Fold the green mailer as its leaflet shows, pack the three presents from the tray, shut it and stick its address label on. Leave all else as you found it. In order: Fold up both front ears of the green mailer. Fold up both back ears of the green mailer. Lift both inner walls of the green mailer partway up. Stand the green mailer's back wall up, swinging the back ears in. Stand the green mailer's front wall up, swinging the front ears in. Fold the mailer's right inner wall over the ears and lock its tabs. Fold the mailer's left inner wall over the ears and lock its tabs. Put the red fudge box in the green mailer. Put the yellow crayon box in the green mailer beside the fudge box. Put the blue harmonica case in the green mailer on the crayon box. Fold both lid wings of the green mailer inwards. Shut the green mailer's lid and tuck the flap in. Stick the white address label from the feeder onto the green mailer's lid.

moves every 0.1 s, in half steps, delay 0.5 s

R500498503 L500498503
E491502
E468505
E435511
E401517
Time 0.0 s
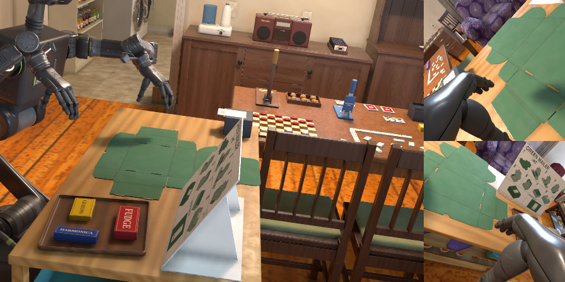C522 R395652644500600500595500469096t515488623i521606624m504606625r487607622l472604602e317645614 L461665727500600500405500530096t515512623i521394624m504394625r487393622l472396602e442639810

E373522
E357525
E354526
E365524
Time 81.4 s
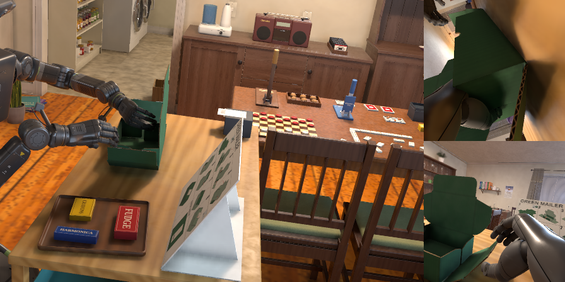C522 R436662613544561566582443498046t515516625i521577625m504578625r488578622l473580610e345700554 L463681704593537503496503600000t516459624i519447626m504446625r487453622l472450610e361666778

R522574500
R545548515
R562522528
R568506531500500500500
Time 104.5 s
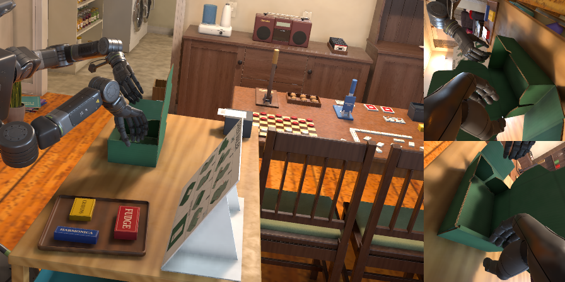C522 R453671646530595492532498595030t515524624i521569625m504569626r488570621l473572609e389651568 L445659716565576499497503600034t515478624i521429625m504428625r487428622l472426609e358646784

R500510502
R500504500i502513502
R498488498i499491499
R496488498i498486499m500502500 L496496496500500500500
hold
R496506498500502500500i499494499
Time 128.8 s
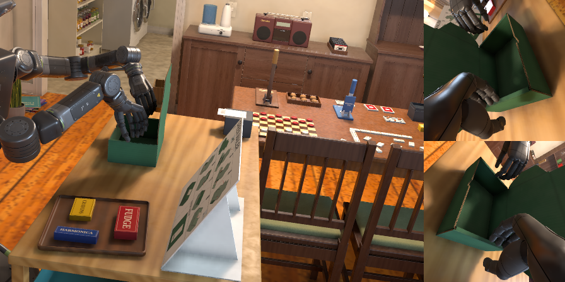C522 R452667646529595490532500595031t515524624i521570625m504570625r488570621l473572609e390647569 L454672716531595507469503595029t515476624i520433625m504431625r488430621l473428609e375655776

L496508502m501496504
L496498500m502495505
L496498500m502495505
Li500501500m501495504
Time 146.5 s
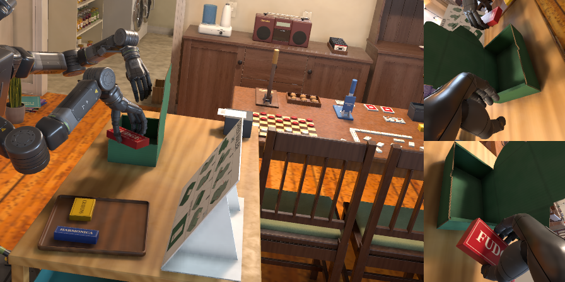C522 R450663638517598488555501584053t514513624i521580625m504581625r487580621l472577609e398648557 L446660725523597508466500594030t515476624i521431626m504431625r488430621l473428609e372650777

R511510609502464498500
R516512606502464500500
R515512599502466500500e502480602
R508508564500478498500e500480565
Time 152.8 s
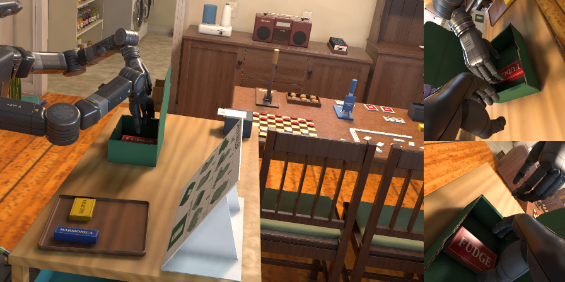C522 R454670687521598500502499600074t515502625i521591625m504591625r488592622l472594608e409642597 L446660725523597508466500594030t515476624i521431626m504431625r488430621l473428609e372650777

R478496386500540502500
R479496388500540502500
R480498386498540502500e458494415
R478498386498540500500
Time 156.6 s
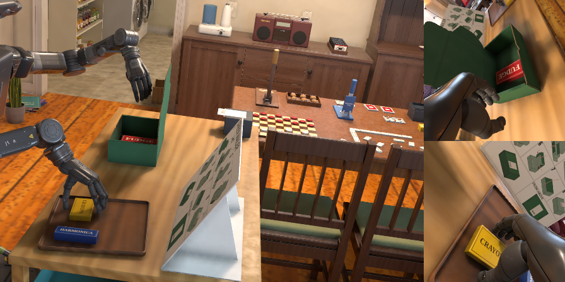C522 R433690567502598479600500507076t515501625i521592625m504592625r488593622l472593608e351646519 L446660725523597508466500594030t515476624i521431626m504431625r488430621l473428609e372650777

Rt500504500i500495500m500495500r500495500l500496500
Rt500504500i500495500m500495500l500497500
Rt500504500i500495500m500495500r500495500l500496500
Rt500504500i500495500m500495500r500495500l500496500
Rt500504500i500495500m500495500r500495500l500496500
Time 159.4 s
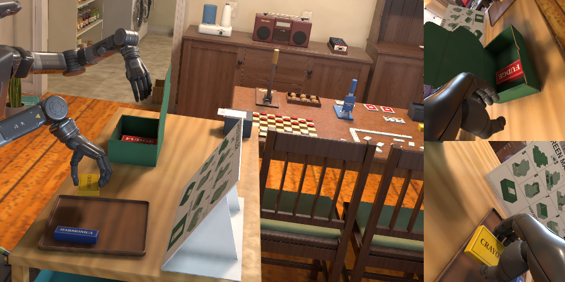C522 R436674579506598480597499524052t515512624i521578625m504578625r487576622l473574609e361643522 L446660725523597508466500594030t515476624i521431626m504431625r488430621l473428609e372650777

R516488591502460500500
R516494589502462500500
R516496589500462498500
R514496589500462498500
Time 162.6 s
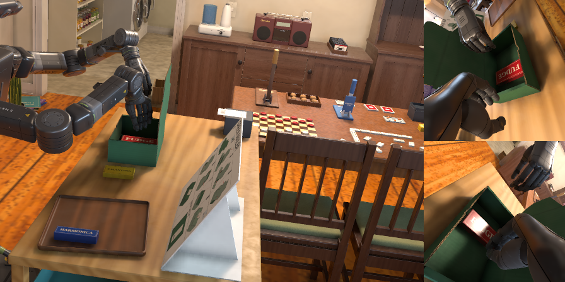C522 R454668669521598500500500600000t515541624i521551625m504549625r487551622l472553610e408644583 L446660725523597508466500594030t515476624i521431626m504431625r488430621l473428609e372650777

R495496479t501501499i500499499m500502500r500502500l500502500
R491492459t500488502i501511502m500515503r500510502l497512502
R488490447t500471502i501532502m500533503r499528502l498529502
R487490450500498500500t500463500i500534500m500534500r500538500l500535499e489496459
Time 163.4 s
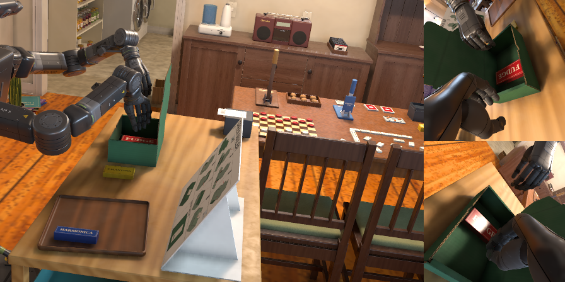C522 R453667664521598500500500600008t515535625i521557627m504559627r487557623l471560611e406645577 L446660725523597508466500594030t515476624i521431626m504431625r488430621l473428609e372650777

R487494452
R487498452
R489500451500498500500
R489502451
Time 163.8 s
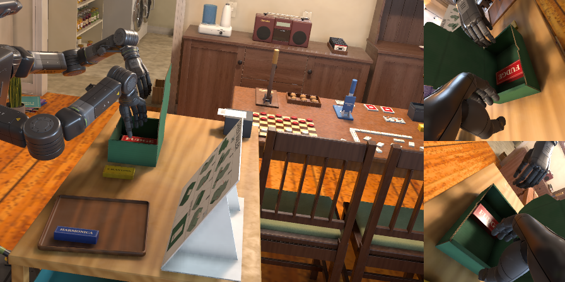C522 R451665654521598500499500600073t515503624i521590626m504590626r487591622l472590609e404645568 L446660725523597508466500594030t515476624i521431626m504431625r488430621l473428609e372650777

R489506449
R487508452
R491510459
R493516467
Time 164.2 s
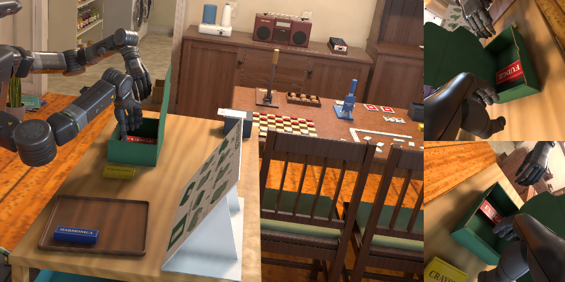C522 R449665644521598500499500600076t515501624i521592626m504592626r487593622l473591609e400646560 L446660725523597508466500594030t515476624i521431626m504431625r488430621l473428609e372650777

R494524481e488508482
R496528491
R498518498
hold
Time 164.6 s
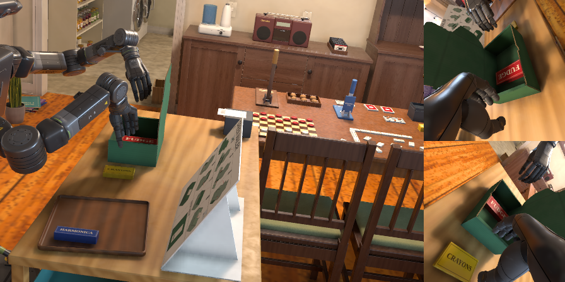C522 R447666634521598501498500600076t515501624i521592626m504592626r487593622l473591609e395648553 L446660725523597508466500594030t515476624i521431626m504431625r488430621l473428609e372650777

hold
R498498498
R498504498
R499530496
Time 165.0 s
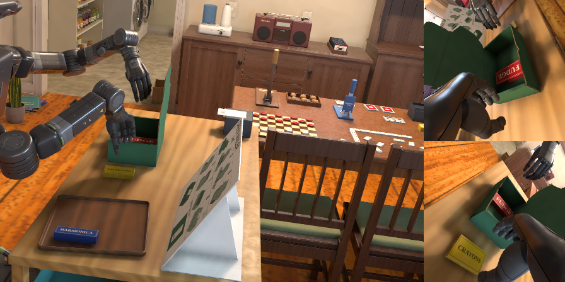C522 R446671631521598500498500600076t515501624i521592626m504592626r487593622l473591609e394649550 L446660725523597508466500594030t515476624i521431626m504431625r488430621l473428609e372650777

R499556494
R498568492
R497564495
R497556497
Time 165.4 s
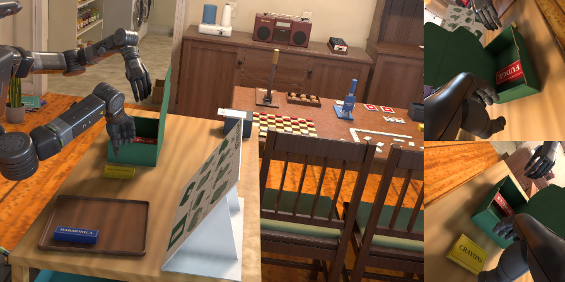C522 R446672631521598500498500600076t515501624i521592626m504592626r487593622l473591609e393650550 L446660725523597508466500594030t515476624i521431626m504431625r488430621l473428609e372650777

R498546498
R498528498
hold
hold
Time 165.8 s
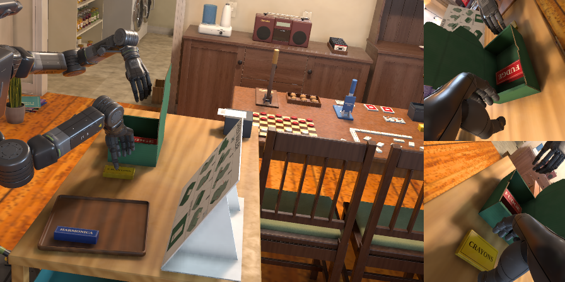C522 R446685630521598500498500600076t515501624i521592626m504592626r487593622l473591609e391656549 L446660725523597508466500594030t515476624i521431626m504431625r488430621l473428609e372650777

hold
hold
hold
R500500500
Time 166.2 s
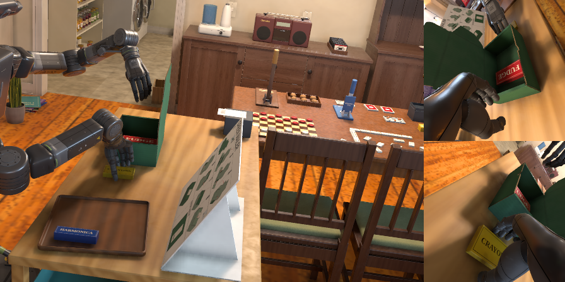C522 R446691630521598500498500600076t515501624i521592626m504592626r487593622l473591609e390660549 L446660725523597508466500594030t515476624i521431626m504431625r488430621l473428609e372650777

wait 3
Rt500506500i500496500m500495500r500495500l499495501
Rl499495501
Ri500495500m500495500r500495500l499497500
Rt500505500i500495500m500495500r500495500l499501499
Rt500505500i500495500m500495500r500495500l499503498
Rt500505500i500494500m500495500r500495500l499504498
Rt500505500i500494500m500495500r500495500l499508498
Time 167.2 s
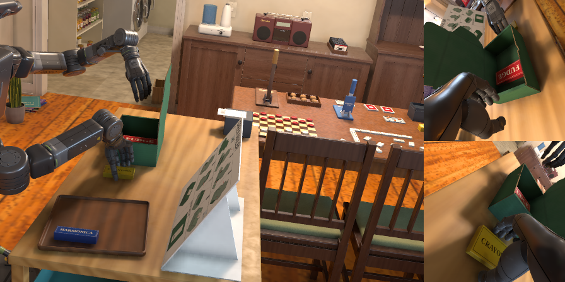C522 R446691630521598501498500600070t515505624i521591625m504589626r487589621l473584611e390660549 L446660725523597508466500594030t515476624i521431626m504431625r488430621l473428609e372650777

Rt500504500i500494500m500495500r500495500
Rt500504500i500494500m500499499r500495500
Rt500499500i500494500r500499500
R497500497r500501500
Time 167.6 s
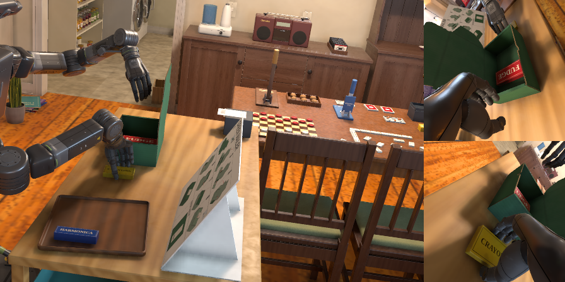C522 R446691630521598501498500600060t515511624i521588625m504583626r487583622l473582611e390660549 L446660725523597508466500594030t515476624i521431626m504431625r488430621l473428609e372650777

Ri500495500
Ri500495500
hold
Ri500495500
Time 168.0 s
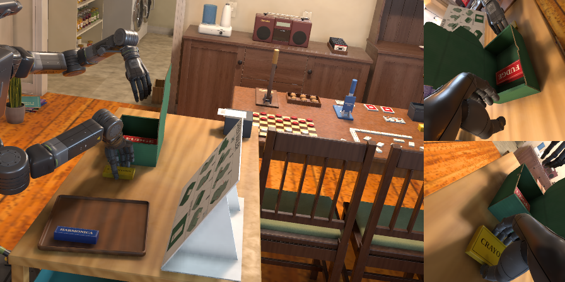C522 R446691630521598501498500600055t515512624i521583625m504581625r487579622l472590609e390660549 L446660725523597508466500594030t515476624i521431626m504431625r488430621l473428609e372650777

Rt500506500i500498500r500499500
Rt501512499i500496500m500498500
Rt501516498i500493499m500497500r500498500
Ri500492499m500496500
Ri500490499m500495499r500498500
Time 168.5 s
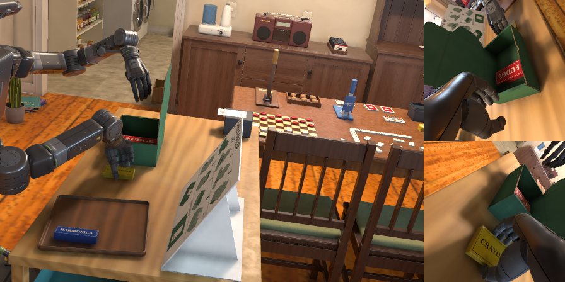C522 R446691630521598501498500600055t515511624i521580625m504581625r487580622l472590609e390660549 L446660725523597508466500594030t515476624i521431626m504431625r488430621l473428609e372650777

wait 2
R500470498r501498500
R500438498e513466503
R499406504e520452506
R498396511e524450515
R502404526e531454530
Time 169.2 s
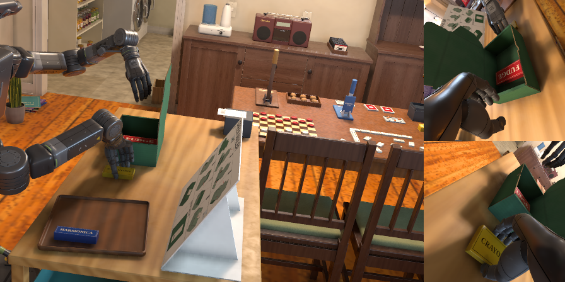C522 R446691630521598501498500600052t516514624i521580625m504580625r487580622l472590609e390660549 L446660725523597508466500594030t515476624i521431626m504431625r488430621l473428609e372650777

R508418545e534458542
R512448573e543468562
R514472597500502500500t499514499m501496500r500498500e544478578
R511492612e543486589
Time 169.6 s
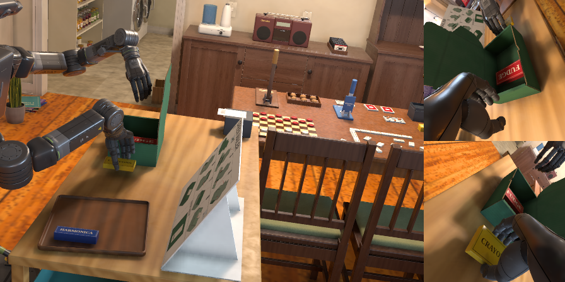C522 R446678630521598500498500600052t516514624i521580625m504580625r488579622l472590609e393652550 L446660725523597508466500594030t515476624i521431626m504431625r488430621l473428609e372650777

R511496612e535488591
R520514606e529496594
R527524592e522502587
R521522557e513506557
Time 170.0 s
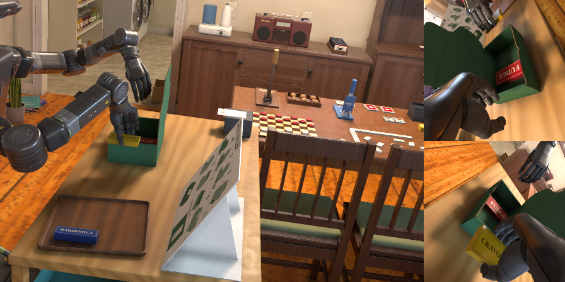C522 R448664642521598500498500600052t516514624i521580625m504580625r488579622l472590609e401645562 L446660725523597508466500594030t515476624i521431626m504431625r488430621l473428609e372650777

R508508519t501515498e505502521
hold
R497496495
hold
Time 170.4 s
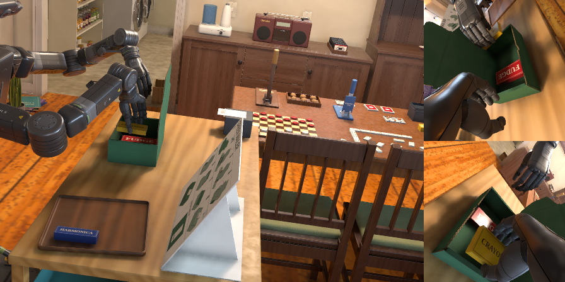C522 R451665662520598500499500600052t515513625i521580625m504580625r488579622l472590609e406643576 L446660725523597508466500594030t515476624i521431626m504431625r488430621l473428609e372650777

hold
R498526500500502500500
R498554498
R497570497
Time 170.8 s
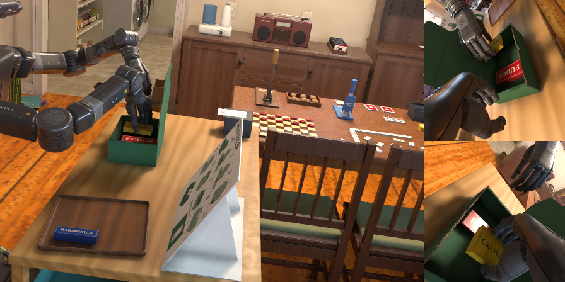C522 R454668670521598500499500600052t515514625i521580625m504580625r488579622l472590609e408643583 L446660725523597508466500594030t515476624i521431626m504431625r488430621l473428609e372650777

R497566497
R498560498
R498550498
R498538498t502515498m500495499r499498500
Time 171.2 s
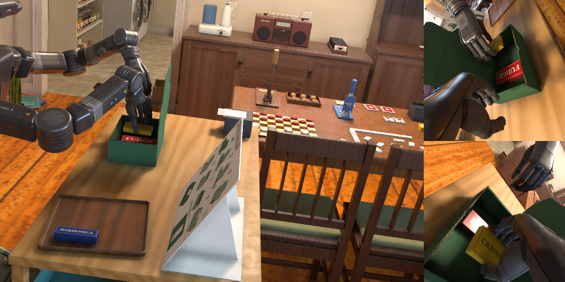C522 R454672670521598500500500600052t515514625i521580625m504580625r488579622l472590609e408647583 L446660725523597508466500594030t515476624i521431626m504431625r488430621l473428609e372650777

R498528498
R498514498
hold
hold
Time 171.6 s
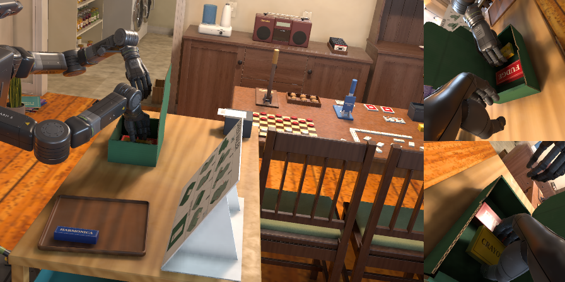C522 R454685670521598500500500600052t515514625i521580625m504580625r488579622l472590609e406654582 L446660725523597508466500594030t515476624i521431626m504431625r488430621l473428609e372650777

Rt500511499i500493500m500497500
Rt500504500i500498500m500499500
Rt500499500i500501500m500501500r500501500
Rt500499500i500501500m500502500r500502500l500501499
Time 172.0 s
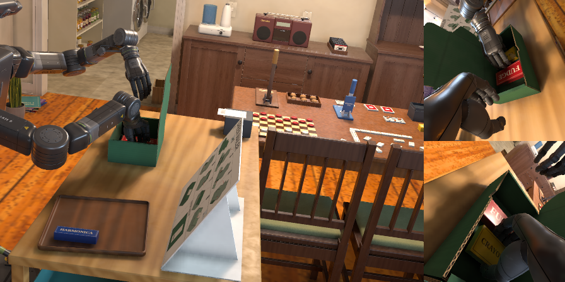C522 R454689670522598502500498600051t516513625i521580625m504580625r487578622l472590609e406656581 L446660725523597508466500594030t515476624i521431626m504431625r488430621l473428609e372650777

Rt500499500i500502500m500503500r500503500l500502499
Rt500498500i500503500m500504501r500503500l500504499
Rt500495500i500506500m500508501r500507500l500507498
Rt499492500i500508500m501513501r500511500l500508497
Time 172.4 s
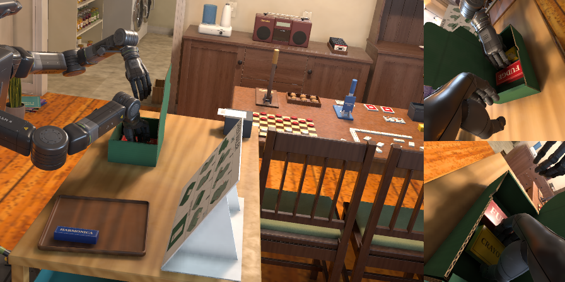C522 R454689670522598502500498600053t516512625i521580625m503580625r487577622l472590609e406656581 L446660725523597508466500594030t515476624i521431626m504431625r488430621l473428609e372650777

Rm501515501
Rm501514501l500502499
Rm501511501l500499501
Rm501508500l500497501
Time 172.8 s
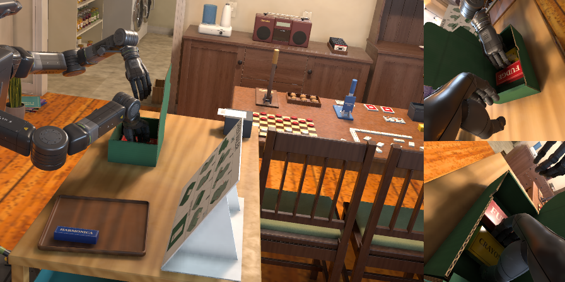C522 R454689670522598502500498600057t516510625i521583625m503580624r487581622l472591608e406656581 L446660725523597508466500594030t515476624i521431626m504431625r488430621l473428609e372650777

R496500499l500496502
R496478499m501504500
R498446498t500500499m501501500e510464506
R498410498m501497500e512446506
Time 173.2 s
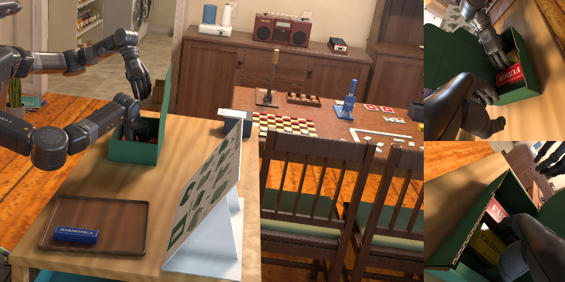C522 R454690670521598502500498600073t516503625i521590625m504592625r487591622l473597606e406657581 L446660725523597508466500594030t515476624i521431626m504431625r488430621l473428609e372650777

R496396493m500494500e510442506
R494406475m499494500e504452491
R492430448m499496500
R489460416
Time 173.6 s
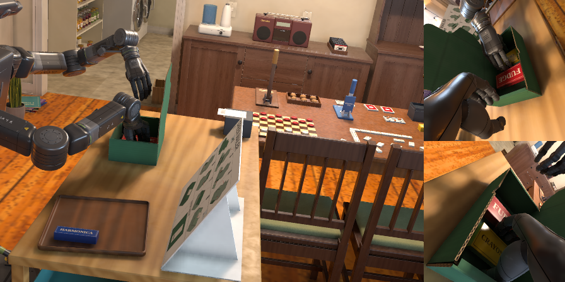C522 R454687670521598501500499600076t515503625i521590625m504598625r487591622l473592608e406654582 L446660725523597508466500594030t515476624i521431626m504431625r488430621l473428609e372650777

R485480397
R484494383
R482498383e460508413
R481498381e454506414
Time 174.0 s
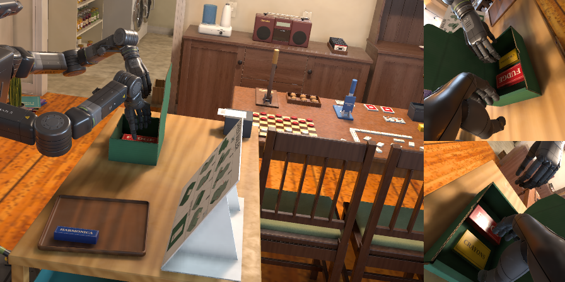C522 R454669667521598500500500600073t515503624i521590625m504592625r487591622l472592608e407644579 L446660725523597508466500594030t515476624i521431626m504431625r488430621l473428609e372650777

R482496385e451506421
R484500383e450508425
R486498382500502502500e447504430
R485498380
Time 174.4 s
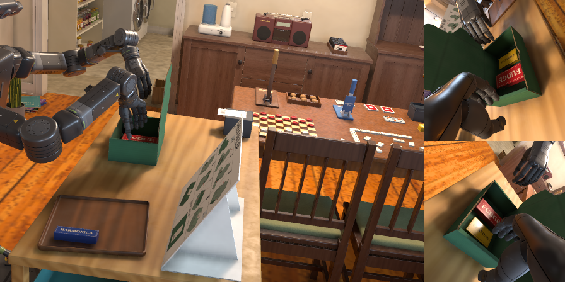C522 R451665646521598500500500600073t515503624i521590625m504591625r487591622l472592608e400646561 L446660725523597508467500594030t515476624i521431626m504431625r488430621l473428609e372650777

R482496383
R482498385
R484498383
R484498383
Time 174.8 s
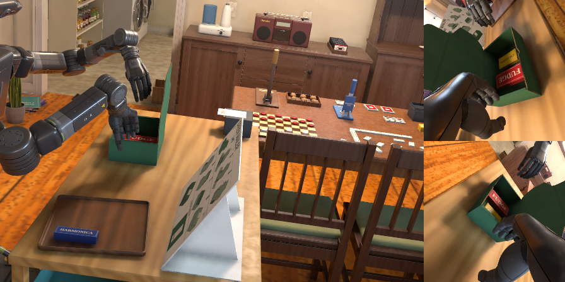C522 R448665622521598500500500600073t515503624i521590625m504591625r487591622l472592608e390647545 L446660725523597508466500594030t515476624i521431626m504431625r488430621l473428609e372650777

R484500385e446490461
R484504385
R484508385
R483516387498502500500
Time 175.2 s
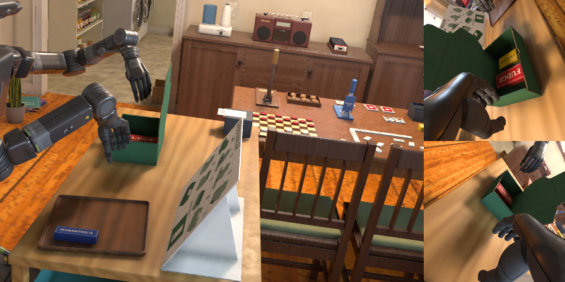C522 R445665597521598501501499600073t515503624i521590625m504591625r487591622l472592608e377647533 L446660725523597508466500594030t515476624i521431626m504431625r488430621l473428609e372650777

R483520389
R484528391
R485532389
R486536390e475498491
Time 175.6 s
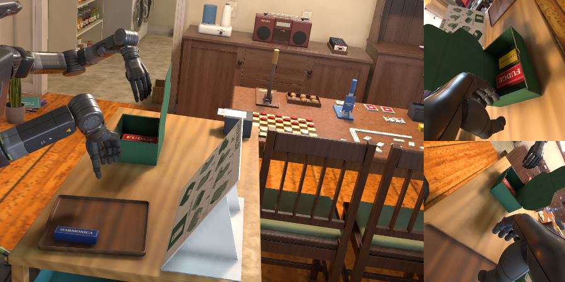C522 R442665573521598501501499600073t515503624i521590625m504591625r487591622l472592608e366646525 L446660725523597508466500594030t515476624i521431626m504431625r488430621l473428609e372650777

R485534399e482492494
R490520437e491496498
R495506477
hold
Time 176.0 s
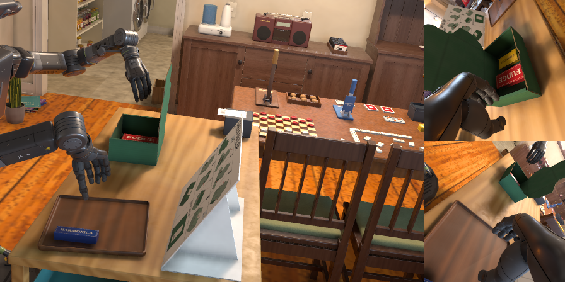C522 R438671550521598500502500600073t515503624i521590625m504591625r487591622l472592608e359646522 L446660725523597508466500594030t515476624i521431626m504431625r488430621l473428609e372650777

hold
R498496502
hold
R498496502
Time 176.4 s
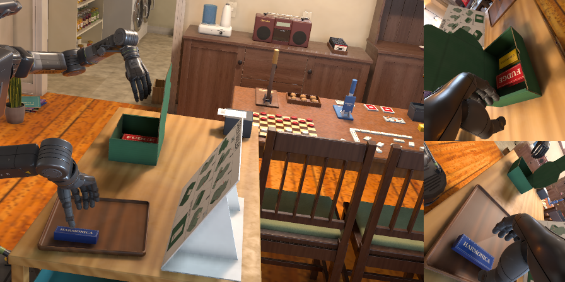C522 R436676533521598500502499600073t515503624i521590625m504591625r487591622l472592608e357645521 L446660724523597508466500594030t515476624i521431626m504431625r488430621l473428609e372650777

hold
hold
R498496502
hold
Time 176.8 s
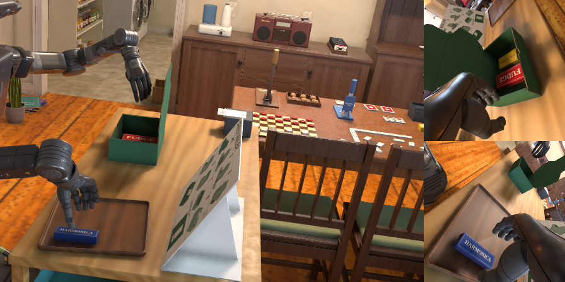C522 R436677533520598500502500600073t515503624i521590625m504591625r487591622l472592608e357645521 L446660724523597508466500594030t515476624i521431626m504431625r488430621l473428609e372650777

hold
R498530500t500507501i500495500m500494500r501495500l500496501
R496560499i500490500m500490500r501490500l500490501
R496568499i500495500m500495500r500495500l500493501
R498554500t500504500i500495500m500495500r500495500l500496500
R498530502l500499500
Rt500503500
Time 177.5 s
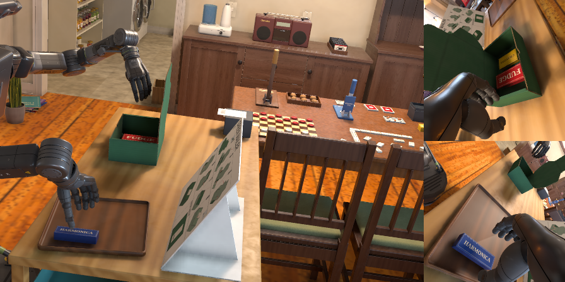C522 R436676533520598500502500600073t515503624i521590625m504591625r487591622l472592608e357645521 L446660724523597508466500594030t515476624i521431626m504431625r488430621l473428609e372650777

Ri500498500
Rt500507500i500495500m500498500
Rt500509499i500494499m500497499r500493500l500493500
Rt500513498i500492499m500495499r500492500
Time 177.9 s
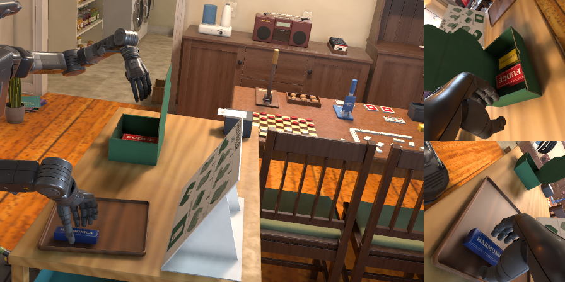C522 R436690533520598500502500600057t515511625i521582625m504582625r488583622l473584609e355649521 L446660724523597508466500594030t515476624i521431626m504431625r488430621l473428609e372650777

Rt500512498i500492499m500493499r500491500l500492500
Rt500510498i500493499m500494499r500494500l500494500
Rt500508499i500494500m500494500r500494500l500494500
Rt501507499i500494500m500495500r500495500l500495500
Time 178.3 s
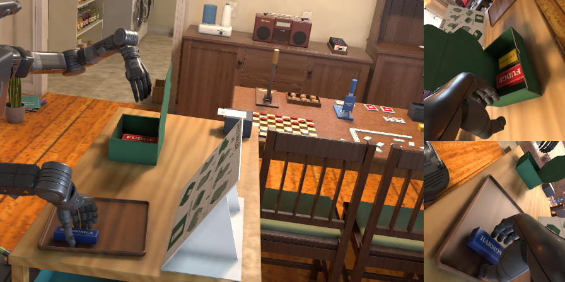C522 R436690533520598500502500600049t515516625i521578625m504580625r488581622l473583609e355649521 L446660724523597508466500594030t515476624i521431626m504431625r488430621l473428609e372650777

Rt501508498i500493499m500496500r500497499
R498498500t501510498i500492499m500496500r500497499l500496500
Rm500496500
Rt500511498
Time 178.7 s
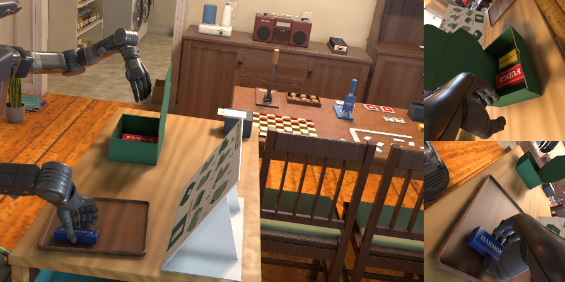C522 R436690533520598500502500600030t515527623i521571624m504572624r488571622l472573609e355649521 L446660724523597508466500594030t515476624i521431626m504431625r488430621l473428609e372650777

Ri500492498m500496499l500498500
R498494500t500512497
R498470502
R500444510
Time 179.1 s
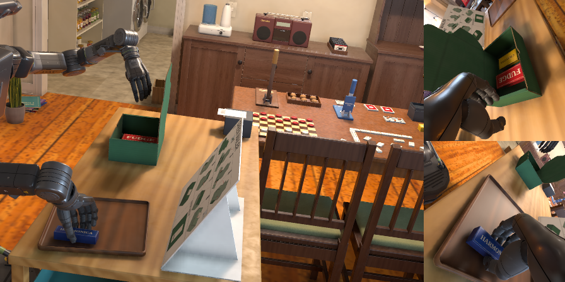C522 R436690533520598500502500600028t516527623i521569625m504569625r487569622l472567609e355649521 L446660724523597508466500594030t515476624i521431626m504431625r488430621l473428609e372650777

R504436538
R507442568
R510448590
R511450602e522492507
R512454606
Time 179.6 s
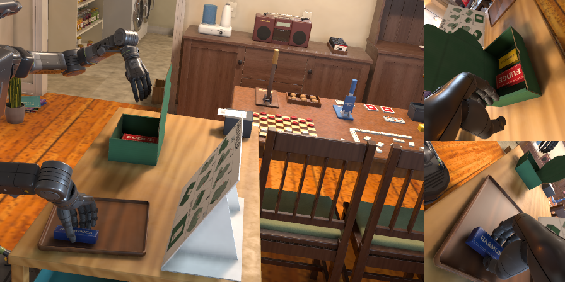C522 R436686533520598500502500600028t516526624i521569625m504569625r487569622l472565609e355648521 L446660724523597508466500594030t515476624i521431626m504431625r488430621l473428609e372650777

R512454610
R512458610
R512466610
R512474610
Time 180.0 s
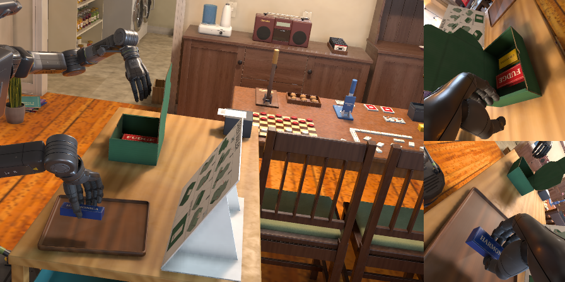C522 R438675547520598499502500600028t516526624i521569625m504569625r487569622l472565609e359646522 L446660724523597508466500594030t515476624i521431626m504431625r488430621l473428609e372650777

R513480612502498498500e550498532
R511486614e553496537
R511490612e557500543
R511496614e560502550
